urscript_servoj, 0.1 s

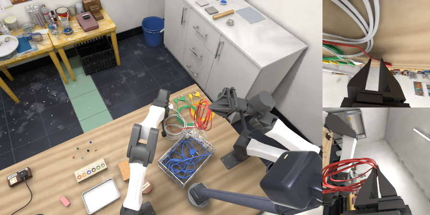R joints 23 -63 143 -10 55 101, 183 -105 403, 49 82 29, -16 -24 96, 5. L joints 44 39 81 24 98 12, 451 -63 14, 50 -30 -81, 50 86 -1, 25. Camera -99 274 1039, 48 -30 -83, -50 -87 2
servoj([0.3961, -1.1031, 2.4876, -0.1744, 0.9683, 1.7670]) # right
rq_move(237) # right
servoj([0.7742, 0.6800, 1.4208, 0.4270, 1.7051, 0.2063]) # left
rq_move(171) # left

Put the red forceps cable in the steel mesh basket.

rq_move(241) # right
rq_move(187) # left
